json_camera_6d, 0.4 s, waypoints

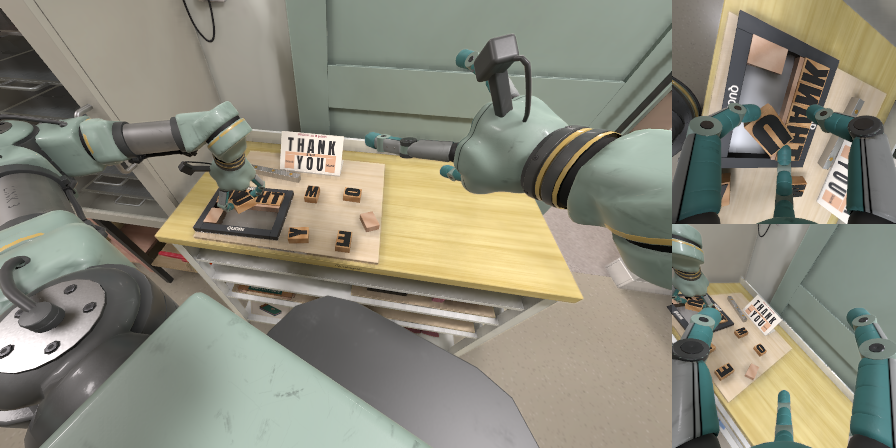R 124 -126 320, -34 -50 79, 93 -28 23, 142, tips 0 -82 147, 71 41 147, -71 41 147. L -256 -79 636, -25 35 90, -61 -78 14, 58, tips 0 37 146, 32 -19 147, -33 -18 147. Base. Camera 546, 0 -64 -77
{"right": {"position": [0.124, -0.126, 0.320], "rotation": [-0.106, -0.819, -0.564, 0.933, -0.278, 0.229], "gripper": 0.142, "thumb": [0.000, -0.082, 0.147], "index": [0.071, 0.041, 0.147], "middle": [-0.071, 0.041, 0.147]}, "left": {"position": [-0.256, -0.079, 0.636], "rotation": [-0.753, 0.511, -0.414, -0.607, -0.783, 0.138], "gripper": 0.058, "thumb": [0.000, 0.037, 0.146], "index": [0.032, -0.019, 0.147], "middle": [-0.033, -0.018, 0.147]}, "base": [0.000, 0.000, 0.000]}

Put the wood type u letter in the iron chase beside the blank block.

{"right": {"position": [0.124, -0.126, 0.319], "rotation": [-0.106, -0.819, -0.564, 0.933, -0.278, 0.229], "gripper": 0.142, "thumb": [0.000, -0.082, 0.147], "index": [0.071, 0.041, 0.147], "middle": [-0.071, 0.041, 0.147]}, "left": {"position": [-0.294, -0.070, 0.638], "rotation": [-0.469, 0.682, -0.561, -0.812, -0.583, -0.029], "gripper": 0.043, "thumb": [0.000, 0.037, 0.147], "index": [0.024, -0.018, 0.145], "middle": [-0.024, -0.018, 0.146]}, "base": [0.000, 0.000, 0.000]}
